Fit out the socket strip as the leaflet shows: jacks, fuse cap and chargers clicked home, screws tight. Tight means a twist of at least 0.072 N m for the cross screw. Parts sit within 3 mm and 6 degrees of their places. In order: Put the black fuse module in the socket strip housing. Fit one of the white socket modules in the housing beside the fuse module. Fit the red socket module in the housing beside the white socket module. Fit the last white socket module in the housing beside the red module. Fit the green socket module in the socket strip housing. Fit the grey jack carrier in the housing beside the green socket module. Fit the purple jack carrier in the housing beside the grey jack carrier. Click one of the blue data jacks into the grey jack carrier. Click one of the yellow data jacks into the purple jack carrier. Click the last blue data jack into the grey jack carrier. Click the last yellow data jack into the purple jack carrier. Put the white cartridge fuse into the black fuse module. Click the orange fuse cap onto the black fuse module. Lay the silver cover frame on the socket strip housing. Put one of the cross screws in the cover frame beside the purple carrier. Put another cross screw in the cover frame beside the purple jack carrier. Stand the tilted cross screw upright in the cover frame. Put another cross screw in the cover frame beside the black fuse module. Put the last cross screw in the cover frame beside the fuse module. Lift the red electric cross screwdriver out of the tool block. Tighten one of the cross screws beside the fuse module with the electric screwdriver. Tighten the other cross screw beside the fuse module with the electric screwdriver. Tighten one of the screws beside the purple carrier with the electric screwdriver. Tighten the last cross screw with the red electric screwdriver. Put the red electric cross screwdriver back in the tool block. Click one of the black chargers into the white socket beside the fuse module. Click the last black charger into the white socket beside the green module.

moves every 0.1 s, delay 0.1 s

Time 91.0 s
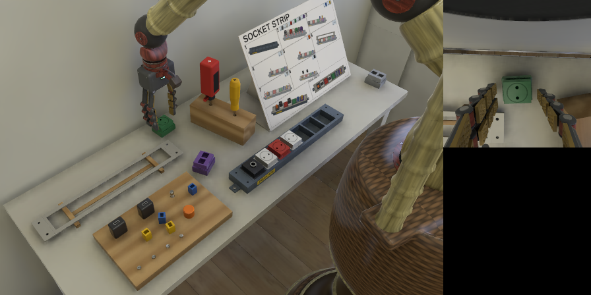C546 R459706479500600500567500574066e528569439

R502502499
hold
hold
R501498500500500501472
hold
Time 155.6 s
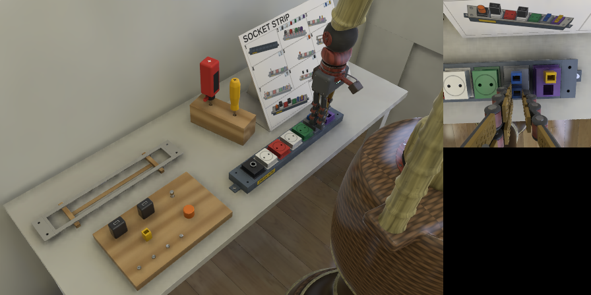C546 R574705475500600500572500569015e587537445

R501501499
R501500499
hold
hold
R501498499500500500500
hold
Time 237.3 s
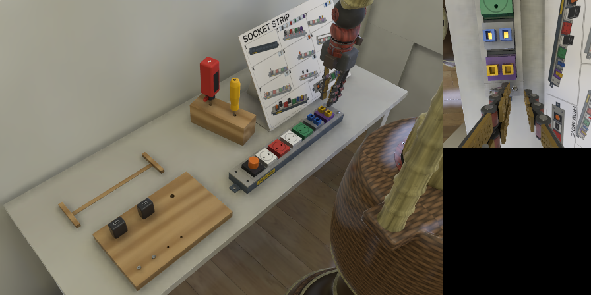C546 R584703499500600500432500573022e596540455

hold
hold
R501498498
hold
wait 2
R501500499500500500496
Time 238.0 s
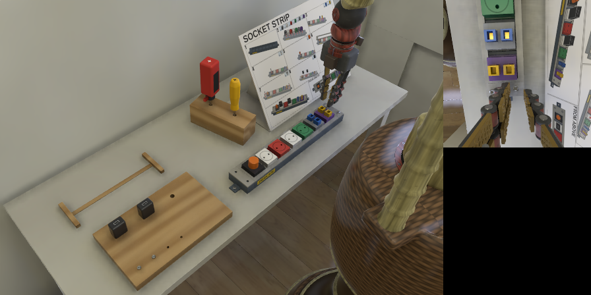C546 R584703499500600500432500573022e596540455

R501502499
R501504499
R500505499
R500505500
R500505500
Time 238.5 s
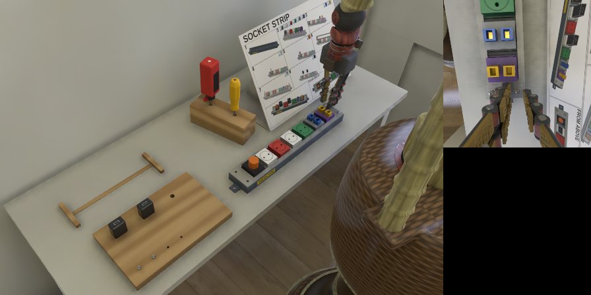C546 R584706498500600500432500573018e595542456

R501504500
R501502499
R501501499
R500500499
hold
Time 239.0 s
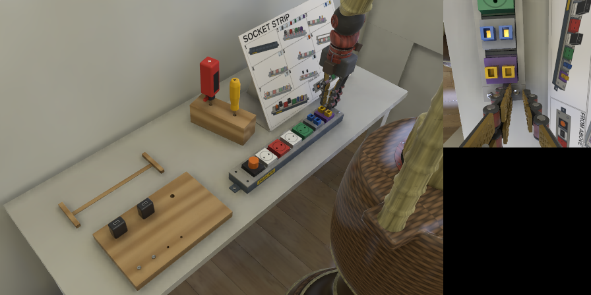C546 R585708499500600500432500573018e595543457

hold
hold
R501499499500500500490
hold
hold
hold
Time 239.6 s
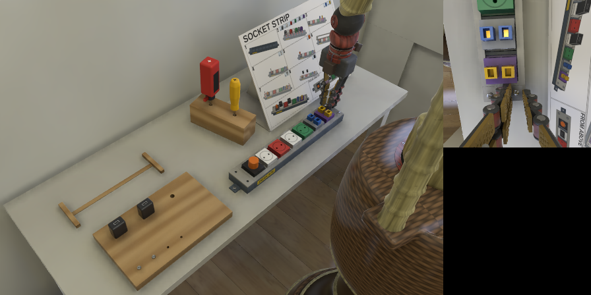C546 R584708499500600500432500573018e595544458

hold
hold
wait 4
R501498500
hold
R502498501
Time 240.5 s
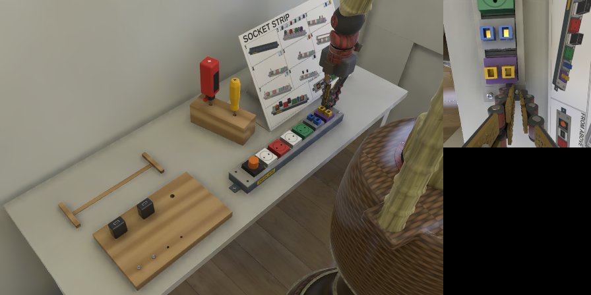C546 R585708499500600500432500573009e595544458

R502498501
R502498501
hold
R502498502
hold
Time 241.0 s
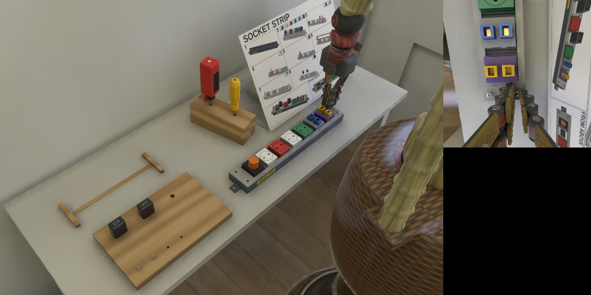C546 R585708499500600499432500573008e596544458

hold
hold
R501499499500500500500
hold
hold
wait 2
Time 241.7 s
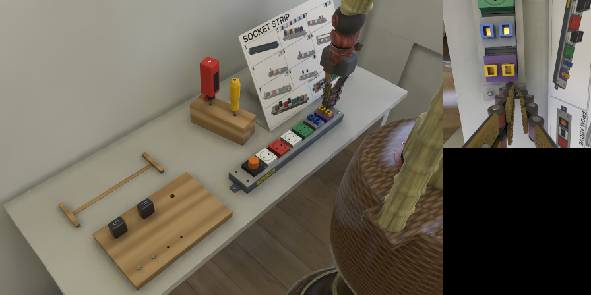C546 R585708499500600499432500573008e596544458

hold
hold
hold
R501498499500500500513
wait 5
R500499500
hold
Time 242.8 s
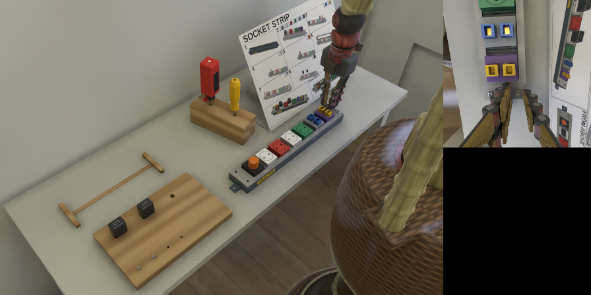C546 R585708499500600499432500573021e596544458

R500496500
R499484500501500500500
R496472499
R486465494
R475468486
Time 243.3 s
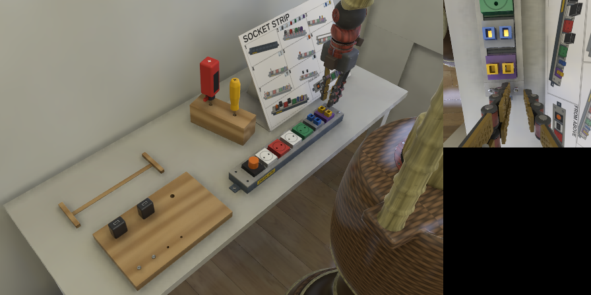C546 R584700499500600500432500573021e595537451

R463480478
R457493470
R456499464
R458499461
R460498459
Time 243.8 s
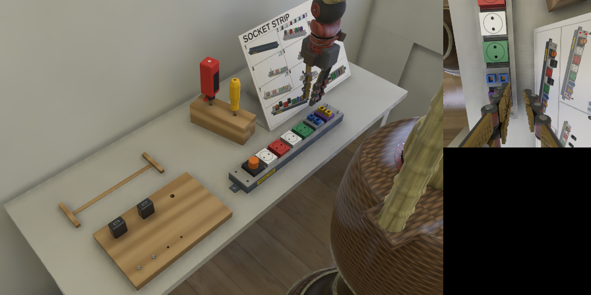C546 R566694487501600501432500573021e587532442

R462499457
R462500457
R462500456
R463499456
R464499455
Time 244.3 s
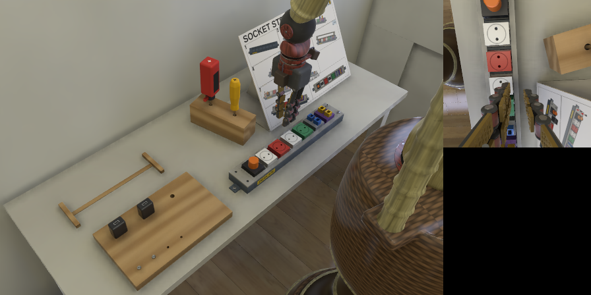C546 R544694464501600501432500573021e574530430

R464499455
R464500456
R464500456
R464499455
R464499455
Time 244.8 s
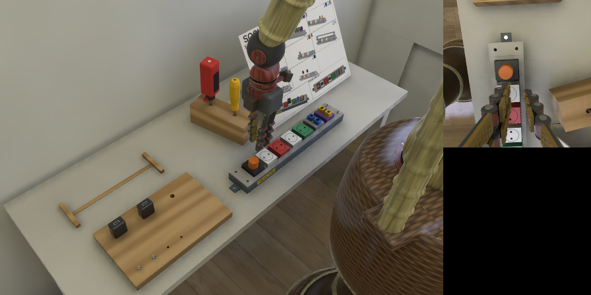C546 R525694441501600501432500573021e563531417

R464499455
R464499455
R463499456
R463499456
R464499456
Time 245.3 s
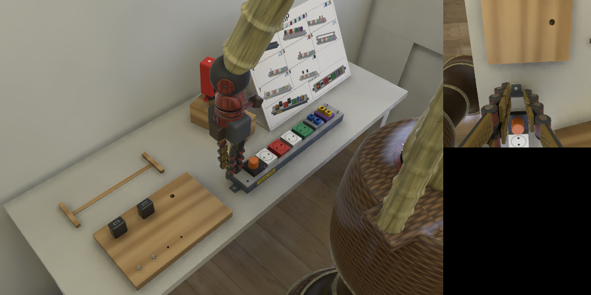C546 R505694418501600502432500573022e553533404

R464499456
R464499455
R464500455
R464501456
R464502456
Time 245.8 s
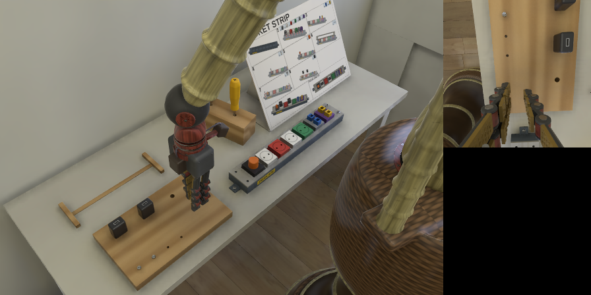C546 R483694392501600501432500573021e541539388

R465505456
R466509458
R470513463
R479516474
R489516485
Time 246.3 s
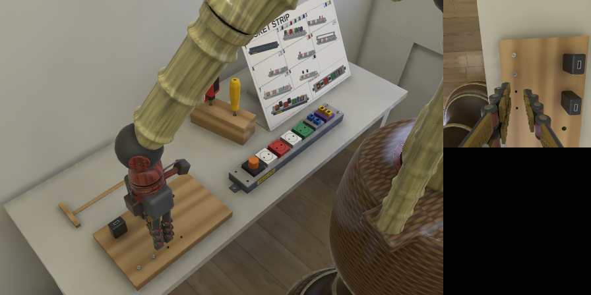C546 R466698372501600501432500573021e532548379

R497510494499500502500
hold
hold
hold
R500509500500500500496
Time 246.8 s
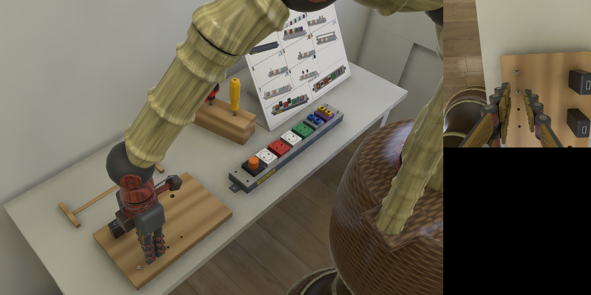C546 R463703368500600501432500573022e530552377

R500518500
R501519500
R500511500
R502504500
hold
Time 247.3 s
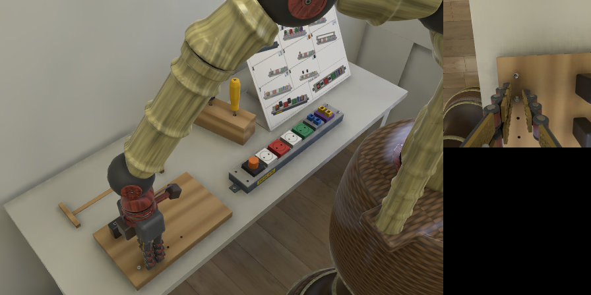C546 R463710368500600501432500573018e526558376

hold
hold
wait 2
R501499500499500500483
hold
hold
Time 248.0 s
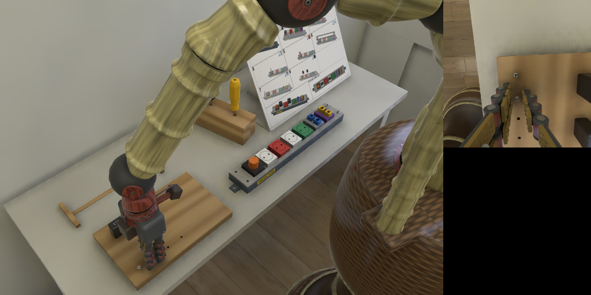C546 R463710368500600500432500573017e526558377

hold
hold
hold
hold
hold
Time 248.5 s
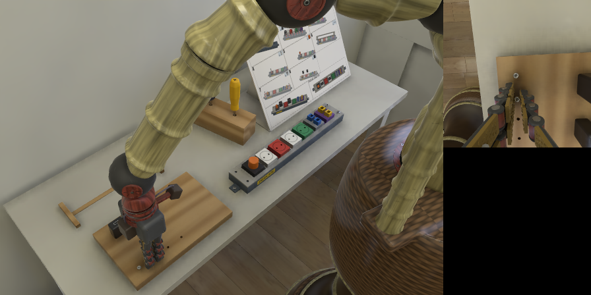C546 R463711368500600500432501573008e526558377

hold
hold
R502493500
R503485502
R508480509
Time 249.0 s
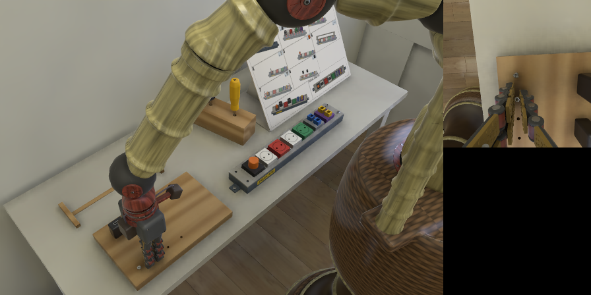C546 R463709369500600500432500573008e527556377

R518481520
R526485531
R530489536
R532493538
R532495539501499500500
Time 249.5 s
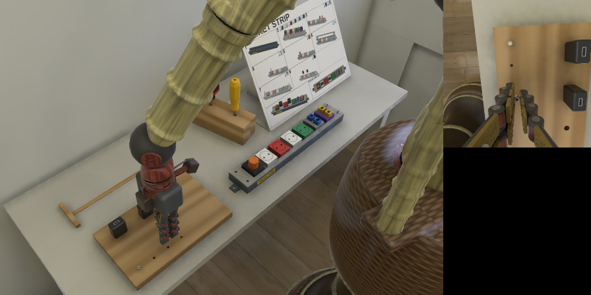C546 R475702383500600499432501573008e536546387

R532497539
R532498539
R532498539
R533499539
R533500539
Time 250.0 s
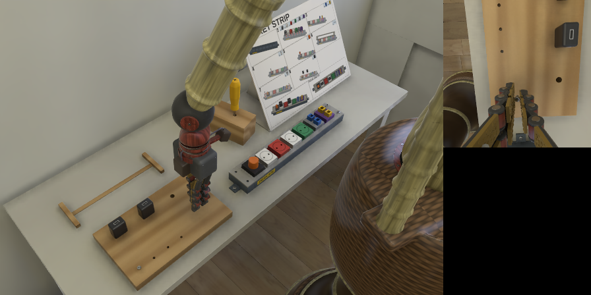C546 R490701402499600499431500572008e542541397

R533500539
R531501538
R530502537
R526504531
R519506522
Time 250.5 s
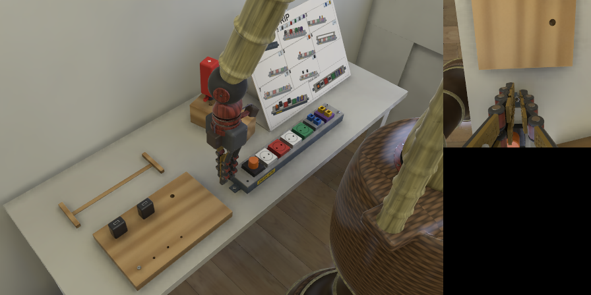C546 R506702423499600499431500572008e549539409

R511506512
hold
hold
hold
hold
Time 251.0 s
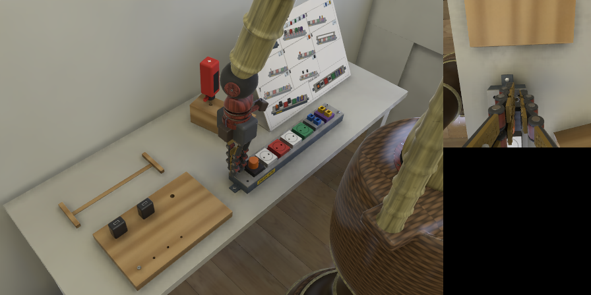C546 R511705429500600500431500572008e550540414

hold
hold
R501498501
hold
R502498500
hold
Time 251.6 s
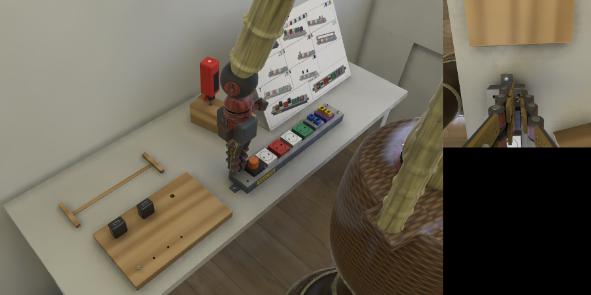C546 R511705430500600499431500572008e551540414

hold
hold
R501500501
R502502503501500500500
R502502503
R501502501
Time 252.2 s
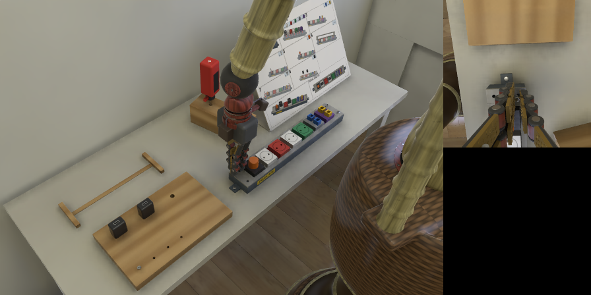C546 R512705430500600500431500572008e550540414

R501501499500500500500
R501502499
R501501499
R502501500
R502501500
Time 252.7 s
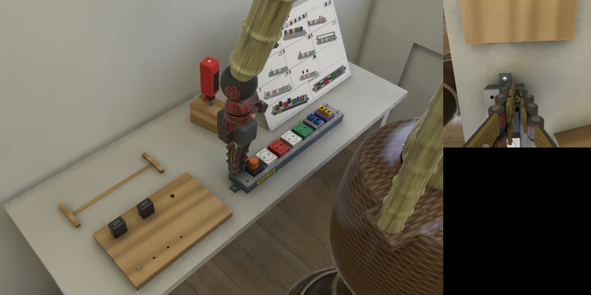C546 R511707430500600500431500572008e549542415

R501501499
R501501499
R501501500
hold
R501498500
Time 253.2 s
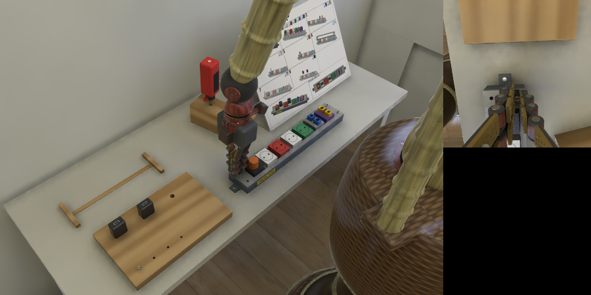C546 R512708431500600500431500572008e548542415

hold
hold
hold
hold
hold
R501498499500500500513
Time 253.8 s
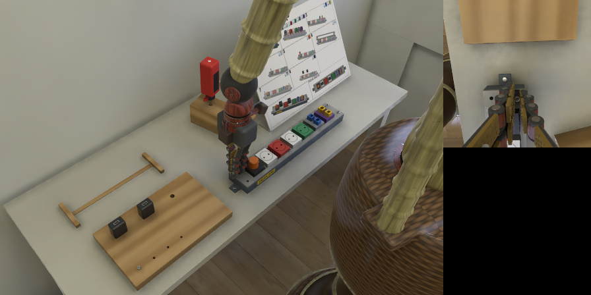C546 R512708431500600500431500572008e549542415

hold
hold
hold
hold
hold
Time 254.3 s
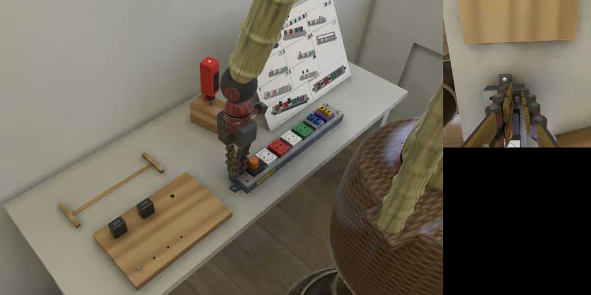C546 R511708430500600500431500572021e548542415

hold
R500493498
R498484495
R489480485
R479482472
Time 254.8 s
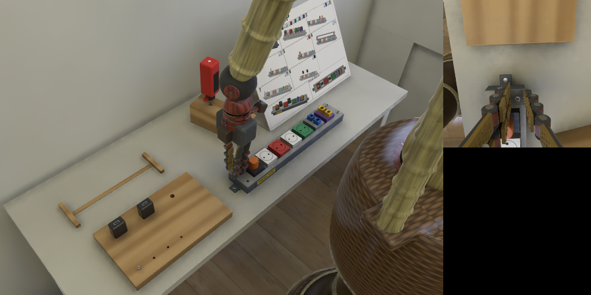C546 R510704429500600500431500572021e550539412

R470487462
R467492457
R466495456
R466496456
R467497456
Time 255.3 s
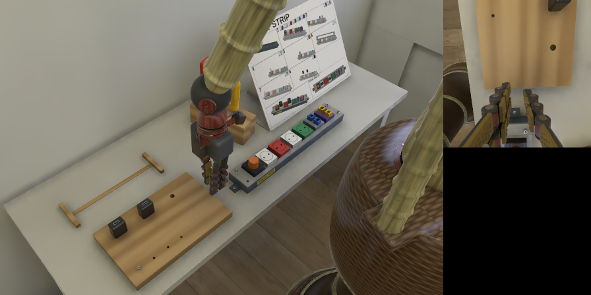C546 R493700408500600501431500572021e543540398

R466498456
R466499456
R466499456
R465499456
R466500456
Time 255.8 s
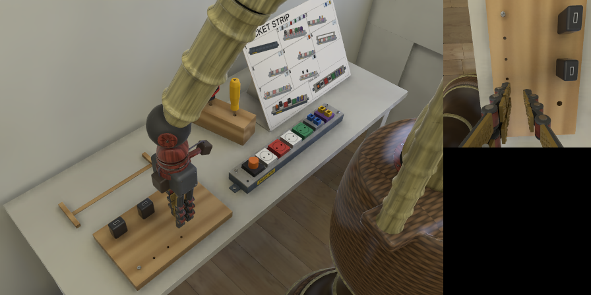C546 R477699387501600501431500572021e537544387

R467501457
R468502458
R473504465
R482507475
R491506487
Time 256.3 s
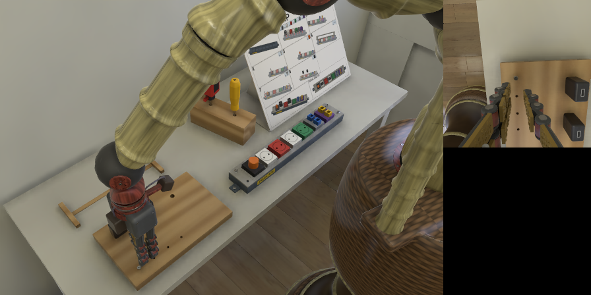C546 R459701365501600501431500572021e528554375

R497501495
hold
hold
R501500500500501500496
R500509500499501500500
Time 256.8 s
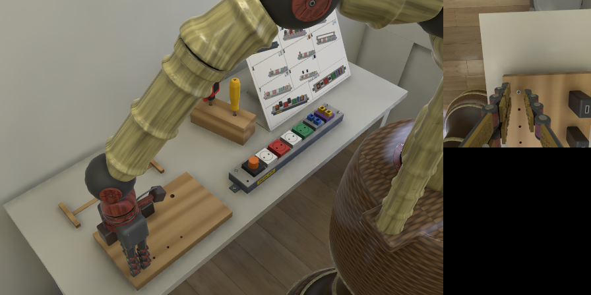C546 R456703361500600500431500572021e526556373

R500517501499500501500
R501517501
R501510500
R502504500
hold
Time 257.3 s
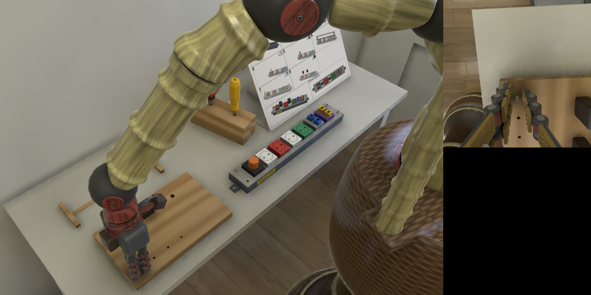C546 R456710361500600500431500573017e524561373

hold
R501499500500500500483
hold
hold
hold
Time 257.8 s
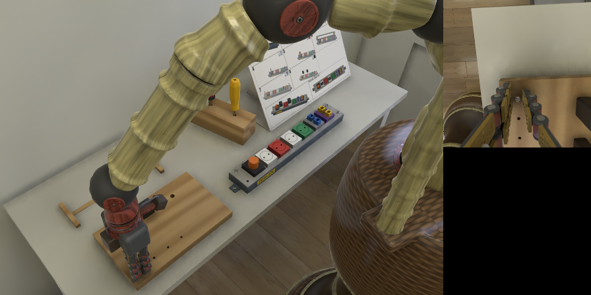C546 R456710362500600499431500573016e523561373

hold
hold
hold
hold
R502496500
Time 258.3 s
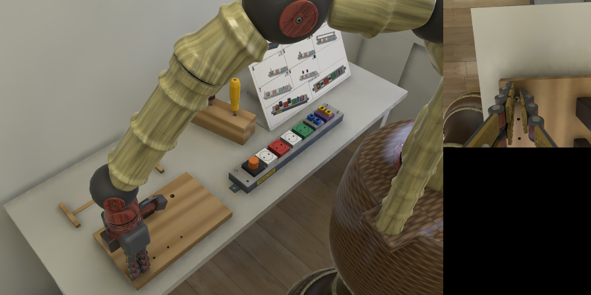C546 R456711362500600499431500573008e524561373

R503488501
R507480505
R519479516
R530483527
R537488534
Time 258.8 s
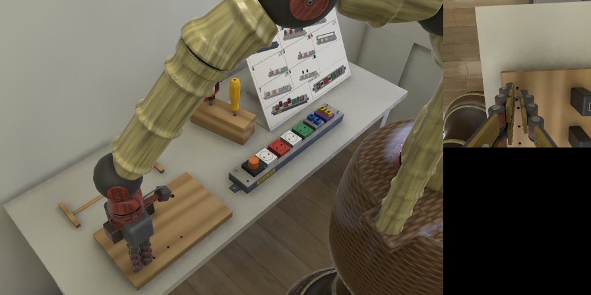C546 R459705365499600499431500573008e527555375

R540491536
R541495537501500499500
R540497537
R541498537
R541498538
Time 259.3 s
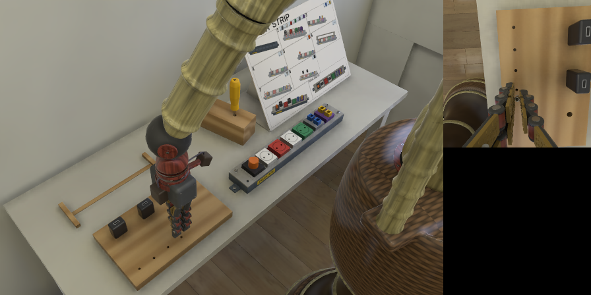C546 R482701386499600499431500573008e540542389

R541499538
R541499538
R541500537
R541500537
R540501536
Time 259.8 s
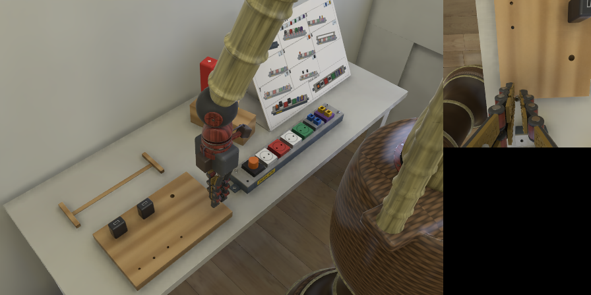C546 R502701405499600499431500573008e547538398

R537503534
R529506526502500499500
R520507518
R510504509
hold
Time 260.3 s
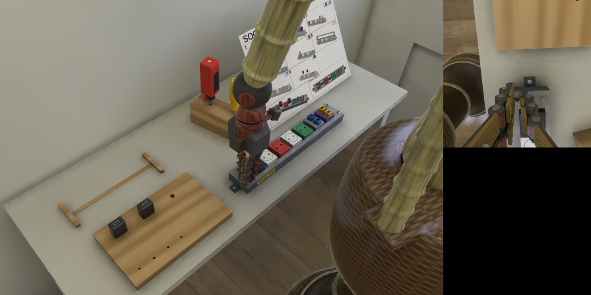C546 R519704421500600500432500573008e553537409

hold
hold
hold
R501500501
R501502503499500501500
